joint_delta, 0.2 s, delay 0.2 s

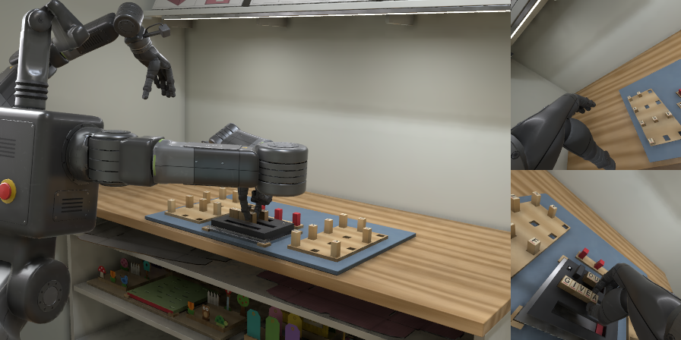R joints 96 73 -86 127 55 -79 72, 468 -312 61, -1 -1 -100, 97 -25 -1, 8, tips 15 30 124, 16 61 125, 7 45 63, -10 43 56, -22 42 51. L joints 129 17 -77 85 82 -100 67, 514 17 345, 0 0 -100, -100 0 0, 96, tips 15 12 123, 21 -106 124, 4 -106 125, -13 -107 122, -28 -104 102. Torso joints 185. Base. Camera -835 -1013 466, 87 46 -19, 47 -88 2

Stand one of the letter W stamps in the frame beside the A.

R542520499504539492471508t500495500i499507500m500498506r500499504l500498506 B500500500
